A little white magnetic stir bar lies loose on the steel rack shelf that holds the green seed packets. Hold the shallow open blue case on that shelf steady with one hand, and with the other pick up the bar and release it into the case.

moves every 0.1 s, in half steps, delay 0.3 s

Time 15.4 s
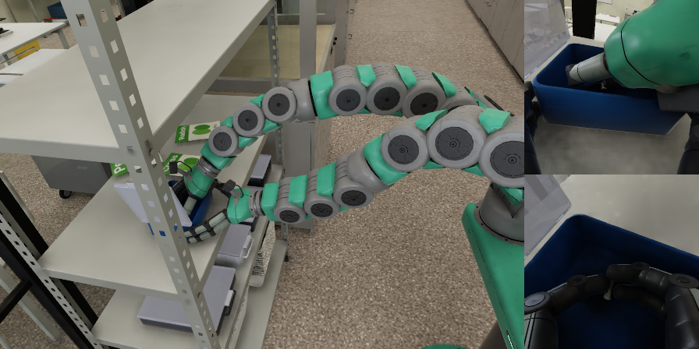C539 R430658410432568472467506594000t500490630i512504629m488509631e538591428 L448654410406524523520489597126t500587638i512417642m488417641e557593378

Rt500499500m500499500
Ri500501500m500501500
Rt500498500i500502500m500502500
Rt500497500i500505500m500504500
Rt500496500i500509501m500505500
Rt500497499
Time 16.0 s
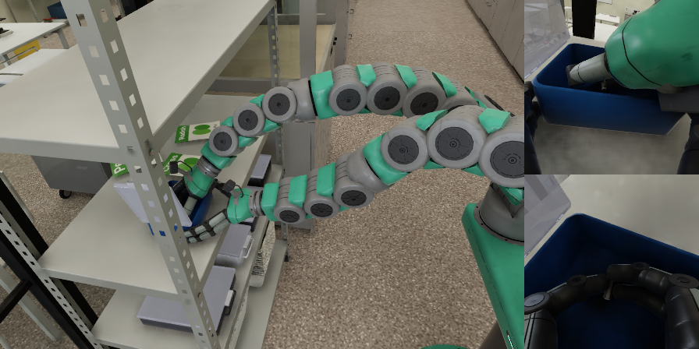C539 R430658410432568472466506594000t500489630i512504629m488508631e538591428 L448654410406524523520489597126t500587638i512417642m488417641e557593378

Ri500506501
hold
hold
R500498500
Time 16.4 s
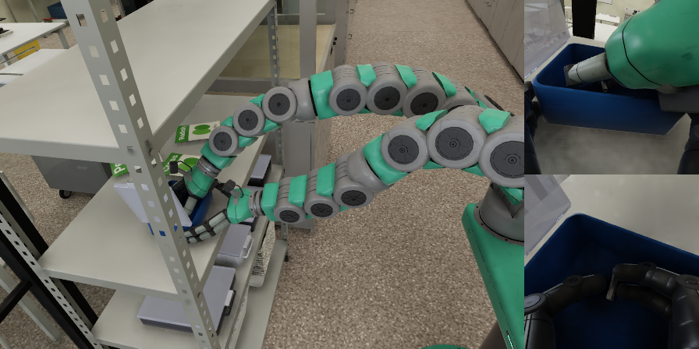C539 R430658410432568472467506594009t500486630i512511630m488513631e538591428 L448654410406524523520489597126t500587638i512417642m488417641e557593378

R502492501
R503484503
R507474503
R512464504
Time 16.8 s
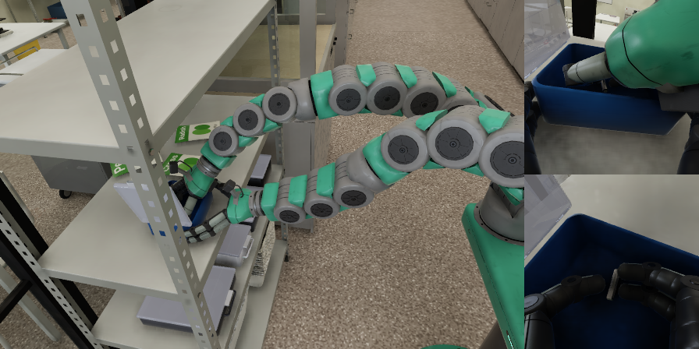C539 R430658410432568472466506594012t500485629i512514630m488514631e538591428 L448654410406524523520489597126t500587638i512417642m488417641e557593378

R513454506
R513450506
R512452507
R512460507
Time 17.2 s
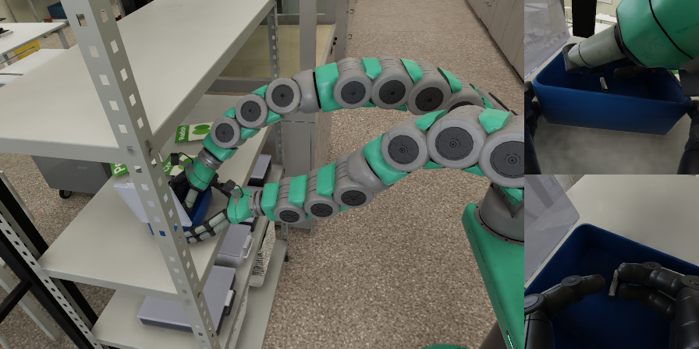C539 R432651411432568472467506594012t500485629i512514630m488514631e540587428 L448654410406524523520489597126t500587638i512417642m488417641e557593378

R509472505
R504482501
R502492501
hold
